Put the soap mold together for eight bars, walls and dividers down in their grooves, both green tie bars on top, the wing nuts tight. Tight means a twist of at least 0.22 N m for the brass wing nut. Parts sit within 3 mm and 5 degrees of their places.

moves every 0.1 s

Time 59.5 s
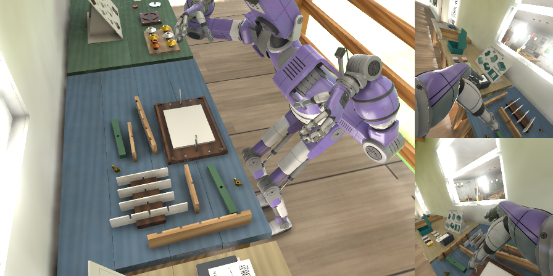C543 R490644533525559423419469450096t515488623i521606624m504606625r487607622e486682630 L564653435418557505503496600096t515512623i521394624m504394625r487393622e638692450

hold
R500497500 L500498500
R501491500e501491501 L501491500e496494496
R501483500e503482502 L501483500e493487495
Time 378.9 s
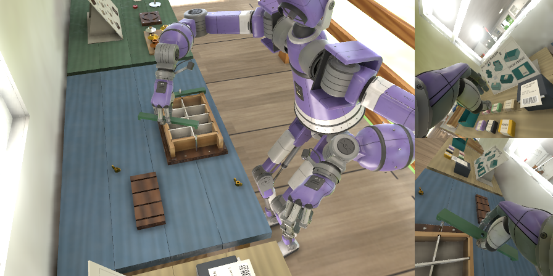C543 R467698488502600499482500402019t515528624i524562626m506563625r490538562e488655584 L550677363479582448565552555022t515472624i523435625m507434625r490460566e652649415

R534507489500481499500
R535508490500481499500e499505493
R535509490500481499500e499505491
R533511490499482499500e499507490
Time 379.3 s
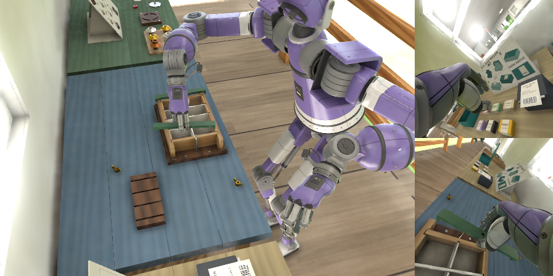C543 R481702484503600500509500400019t515528624i524562626m506563625r490538562e488658580 L551677363479582448565552555022t515472624i523435625m507434625r490460566e652649415

R526516492500486499500
R517518495500491499500
R508512498500495499500
hold
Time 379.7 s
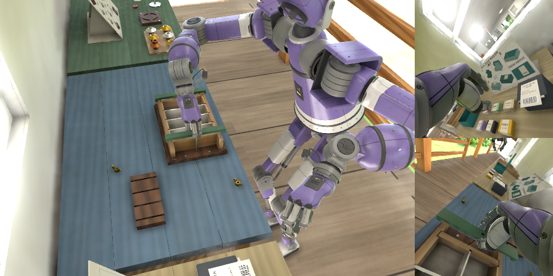C543 R489708482505600500524499403019t515528624i524562626m506563625r490538562e488662577 L550677363479583448565552555022t515472624i523435625m507434625r490460566e652649415

hold
hold
R500503500
R500506500
R500508501
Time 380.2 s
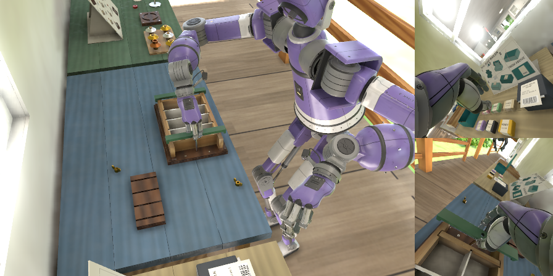C543 R490709482505600500525499403019t515528624i524562626m506563625r490538562e488662577 L550677363479583448565552555022t515472624i523435625m507434625r490460566e652649415

R500509501500501501500
R500512500
R500514500
R500513500
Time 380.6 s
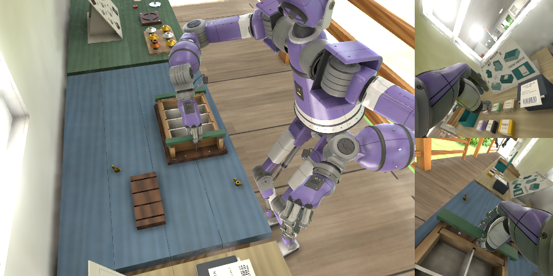C543 R489714482504600500524499403019t515528624i524562626m506563625r490538562e489664578 L551677363479583448565552555022t515472624i523435625m507434625r490460566e652649415

R500511500
hold
R500502500
hold
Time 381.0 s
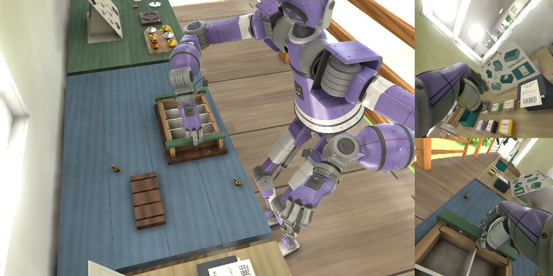C543 R489716482504600500524499403019t515528624i523562626m506563625r490538562e489666577 L551677363479582448565552555022t515472624i523435625m507434625r490460566e652649415

Rr500499501
Rt501511497i499494498m500495498
R500502500t500504499i500498499m500498499
Rt500499500i500501500m500501500r500501499
Rt500499500i500501500
R500499500t500498500i500502500m500502500
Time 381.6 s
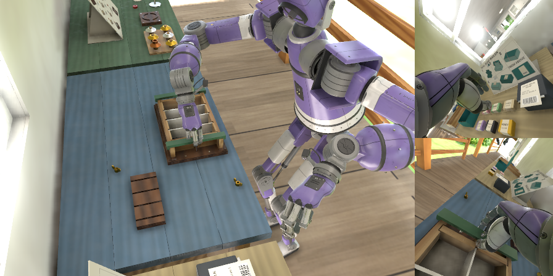C543 R489716482504600500524499403022t515527624i524563626m506564625r490538562e489666577 L551677363479582448565552555022t515472624i523435625m507434625r490460566e652649415

R500488500t500498500i500503500m500503500
R502475498500501500500t500494500i500507500m500506500r500500501
R508467493500506500500t500494500i500509500m500507500r500501503e495481497
R514466486500511500500t500497500i500506499
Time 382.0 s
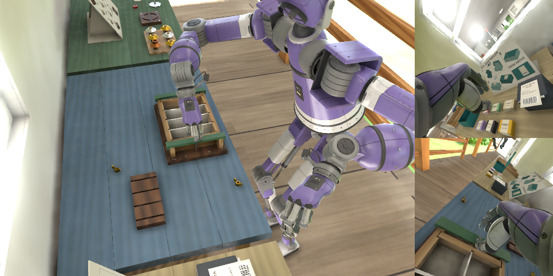C543 R491708480504600500520499402033t514522624i524570626m506569625r490538563e488662577 L550677363479582448565552555022t515472624i523435625m507434625r490460566e652649415

R519475481500516501500r500502503
R522486478500518501500
R523492477500519500500
R523494477500519500500
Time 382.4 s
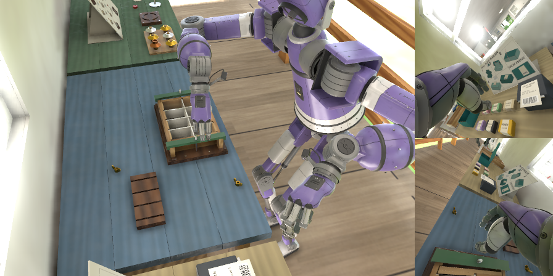C543 R499700472503600500496500400036t514521624i524572625m506572625r490540566e486657570 L551677363479582448565552555022t515472624i523435625m507434625r490460566e652649415

R523496477500520501500
R523498477500519501500
R523500477500519500500
R524501476500520500500e503501458
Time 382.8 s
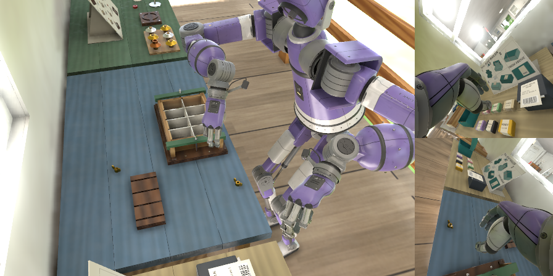C543 R509699462502600499468500405036t514521624i524573625m506572625r490540566e486658556 L550677363479582448565552555022t515472624i523435625m507434625r490460566e652649415

R523503477500519501500
R523505477501519501500
R522506478501519501500
R523509477500519501500
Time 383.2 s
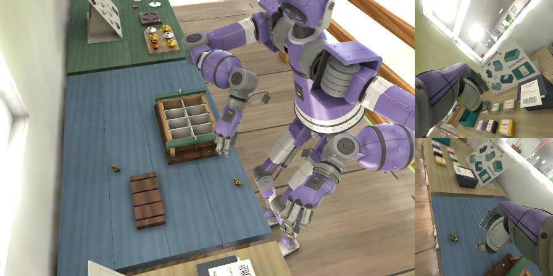C543 R518701454501600500446500416036t514521624i524573625m506572625r490540566e490659537 L550677363479582448565552555022t515472624i523435625m507434625r490460566e652649415

R520519480500516501500
R516529484500513501500
R511536490500509500500e514518483
R505536495500504500500e511522495
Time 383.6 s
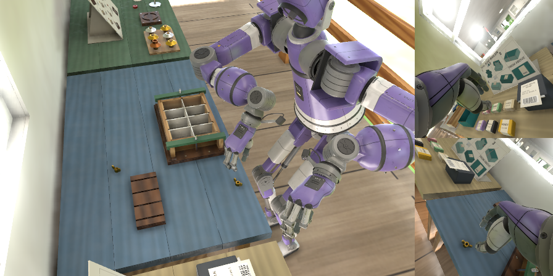C543 R525710446500600500429500430036t514521624i524573625m506572625r490540566e498666524 L551677363479583448565552555022t515472624i523435625m507434625r490460566e652649415

R501533499e510529503
R500528500e509530506
R500518501500500500500e506520504
hold
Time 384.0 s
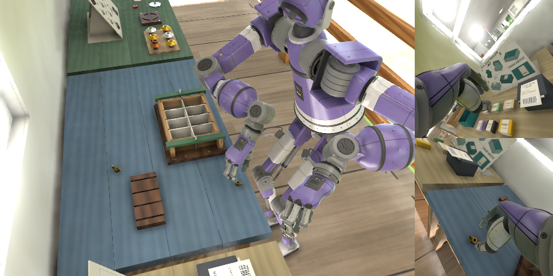C543 R526723446500600500428500431036t514521624i524573625m506572625r490540566e501676526 L550677363479583448565552555022t515472624i523435625m507434625r490460566e652649415

hold
hold
hold
R500507500t501503500i500498500m500498500e504510503
